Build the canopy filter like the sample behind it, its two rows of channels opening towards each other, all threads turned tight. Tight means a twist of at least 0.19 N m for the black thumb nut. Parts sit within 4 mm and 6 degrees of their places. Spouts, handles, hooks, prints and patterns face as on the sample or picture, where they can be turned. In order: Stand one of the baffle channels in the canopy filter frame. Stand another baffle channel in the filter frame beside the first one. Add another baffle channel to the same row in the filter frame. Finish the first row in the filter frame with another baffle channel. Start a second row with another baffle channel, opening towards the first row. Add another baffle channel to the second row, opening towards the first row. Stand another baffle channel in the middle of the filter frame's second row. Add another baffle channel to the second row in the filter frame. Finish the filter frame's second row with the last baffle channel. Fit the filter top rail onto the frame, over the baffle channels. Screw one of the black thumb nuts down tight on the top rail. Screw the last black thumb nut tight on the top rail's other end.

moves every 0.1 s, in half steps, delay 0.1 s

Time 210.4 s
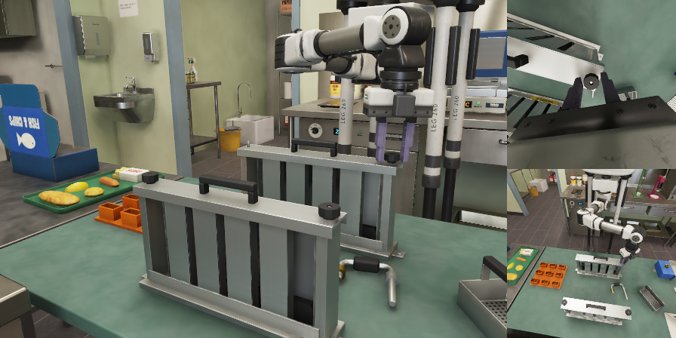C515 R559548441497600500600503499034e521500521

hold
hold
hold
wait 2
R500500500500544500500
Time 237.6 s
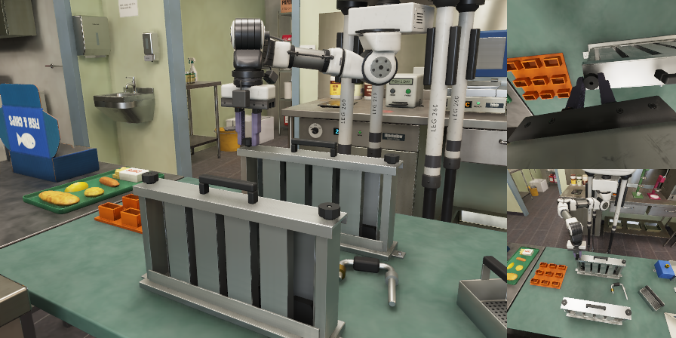C515 R492547483497600502587503450024e500498571

R502504502500618500500
R502504502502620500500
R502504502502620500500
R504504502502618500500
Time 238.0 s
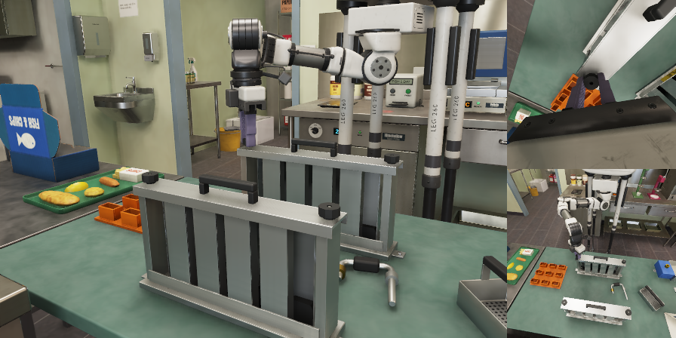C515 R492547483500600503524503403024e500496571

R504504502502618500500
R504504500502620500500
R504504500502620500500
R504504500502618500500
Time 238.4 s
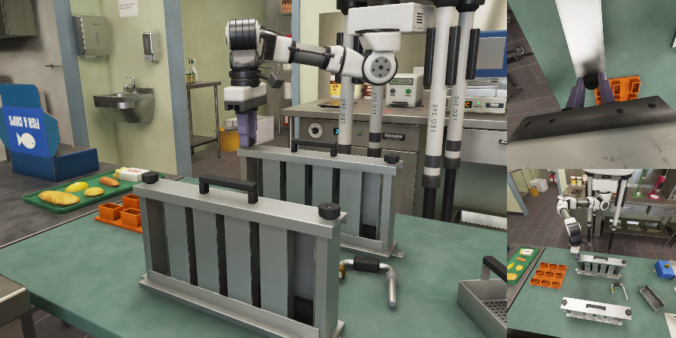C515 R492547483502600502446502416024e500494571

R504504500502618498500
R504504500502620498500
R504502500502620498500
R504502498502618498500
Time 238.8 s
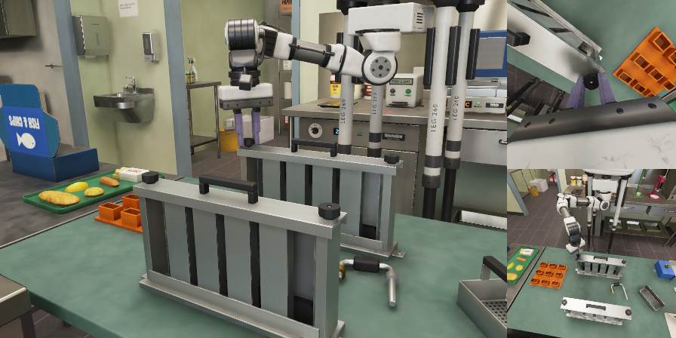C515 R492547483502600500402502482024e501491572

R504502498500618498500
R504502498500620498500
R502502498500620498500
R502502498500620498500
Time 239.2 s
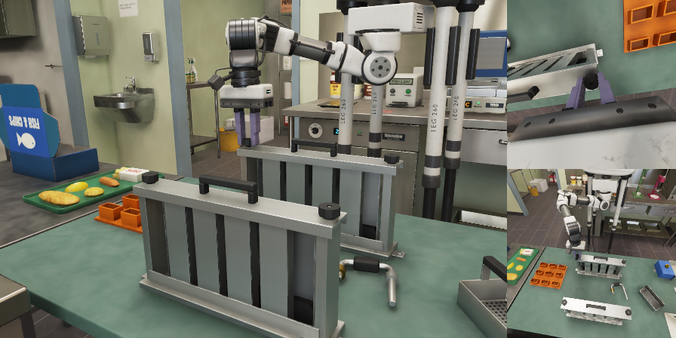C515 R492547483502600498420502559024e502486573

R502502498500618498500
R502502498500618498500e506482501
R502502498498618498500e498504502
R502502498498618500500
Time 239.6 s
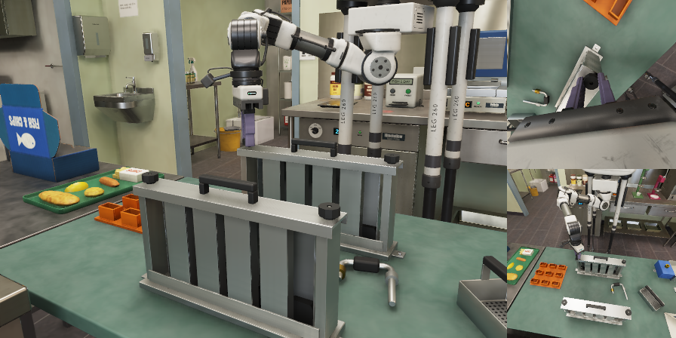C515 R492547483500600497489503599024e504481573

R500502498498618500500e496510502
R500502498498618500500
R500502500498618500500e502494498
R500502500500618500500
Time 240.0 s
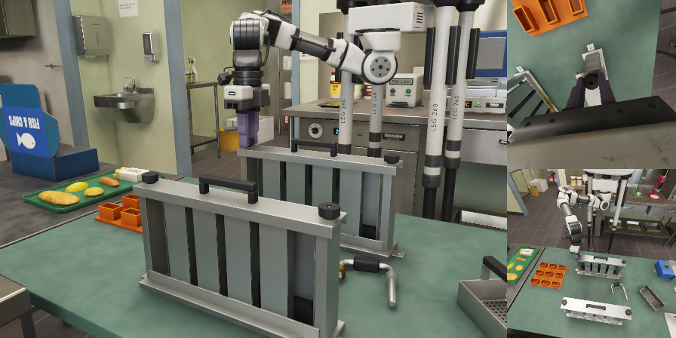C515 R492547483498600498565503576024e503482573

R500502500500610500510
R500502500500572502500
R500502500500530502500
hold
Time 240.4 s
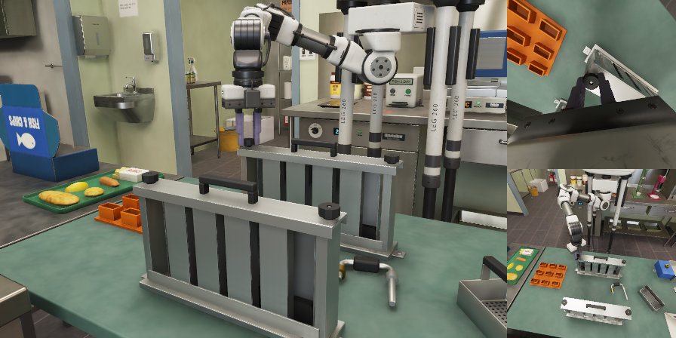C515 R492547483497600500597503524024e505478571

hold
R500498500500500500500
R500498500500494500500
R500500500500456500500
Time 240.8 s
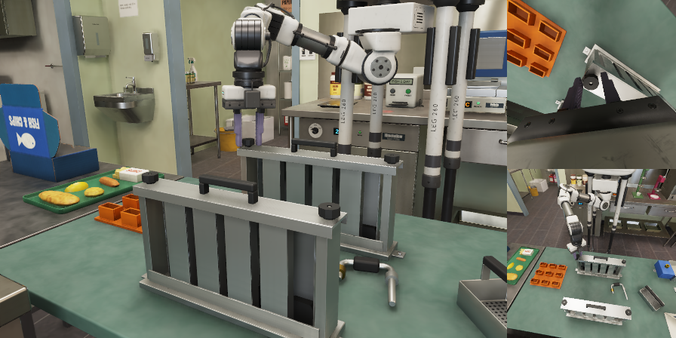C515 R492548483497600500597503524034e505477571

R500500500498416500500
R500500498498392500500
R500500498500388500500
R500500500500386500500
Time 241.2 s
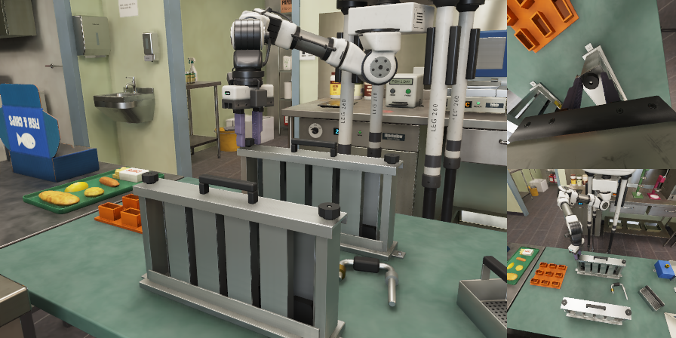C515 R492548483498600497569503572034e504481573

R500500500500386500500
R500500500500386500500e490534503
R502500498500386500500
R502502500500388500500
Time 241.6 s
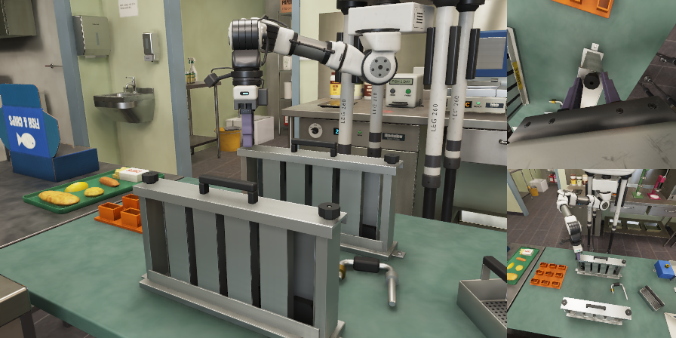C515 R492548483500600497497503600034e502486574

R500500500500388500500
R500500500500386500500
R502500500500386500500
R502502502500386500500
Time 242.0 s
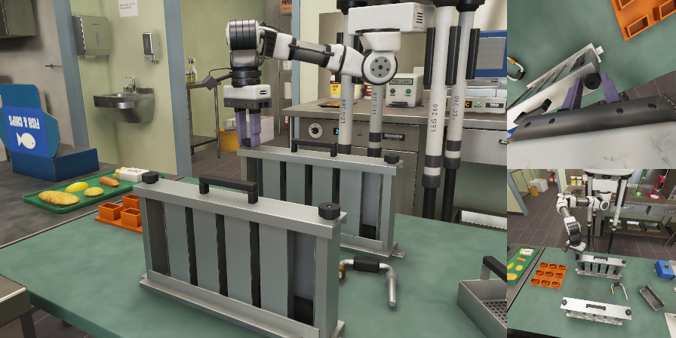C515 R492548483502600498427503569034e501491573

R500500502500388500500
R500500500500388500500
R500500500500386498500
R500500500500386498500
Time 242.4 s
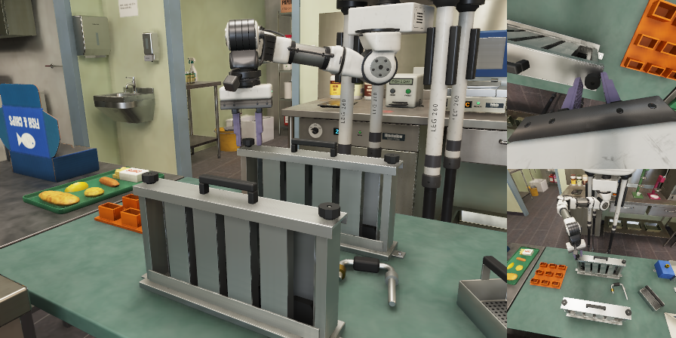C515 R492548483503600500400503498034e500494572

R500500502500386500500
R500500502500386500500
R500500500500386500500
R498500500500388500500
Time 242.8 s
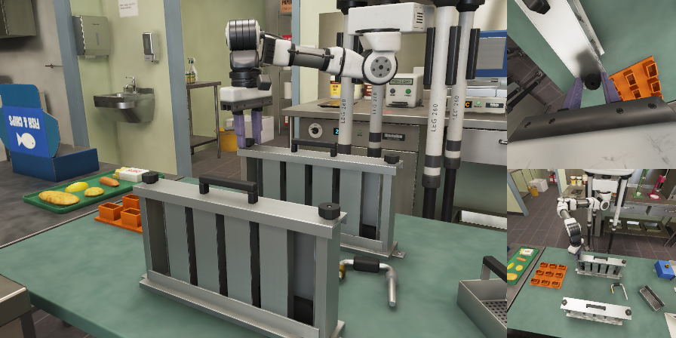C515 R492548483502600503431503427034e500497571

R498500500500388500500
R500500500500386498500
R500500500500386498500
R500500500500386500500
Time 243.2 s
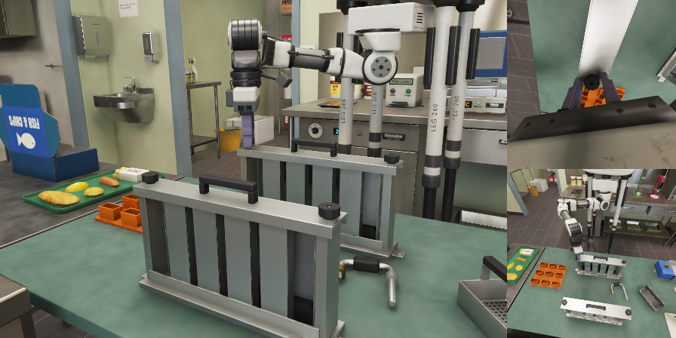C515 R492548483500600503503503400034e500498570

R498500500500386500500
R498500500500386500500e498516502
R498500500500394500500
R500500500500432500500
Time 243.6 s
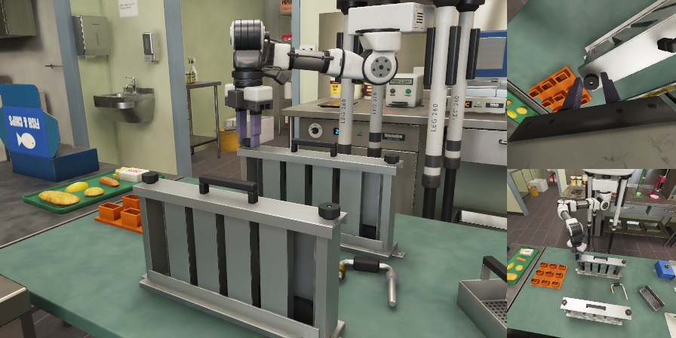C515 R492548483498600502573503431034e499500570

R500500500500472500500
hold
R500502500500500500466
hold
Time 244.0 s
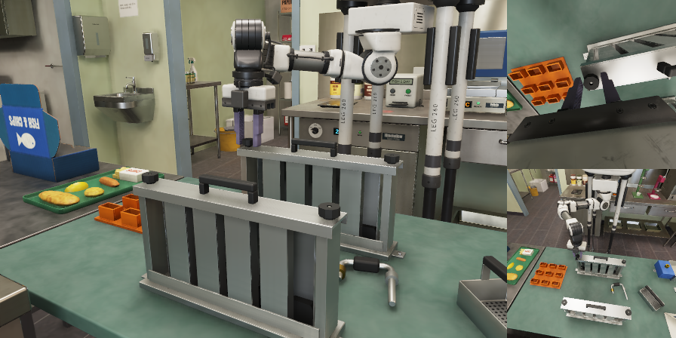C515 R492548483497600502585503448034e499501571

R500500500
hold
hold
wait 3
R500500500500544500500
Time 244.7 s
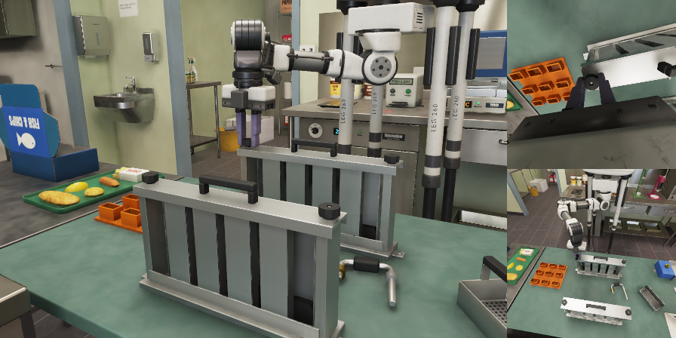C515 R492548483497600502585504448024e499501571

R502500500500586500500
R502500500500610500500
R502500500500612500500
R502500500500614500500
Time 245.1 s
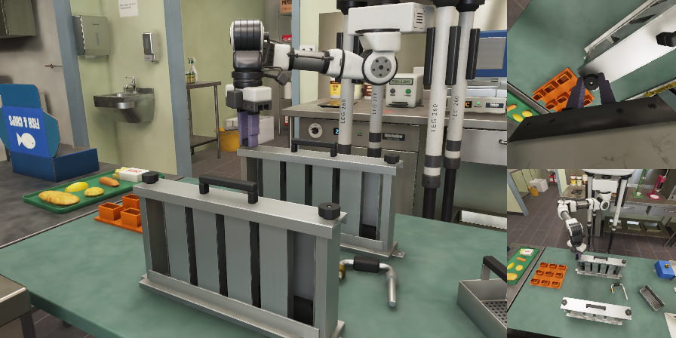C515 R492548483498600503552503415024e499501570

R502500500500614500500
R502500500500614500500
R502500500502614500500
R502500500502612500500
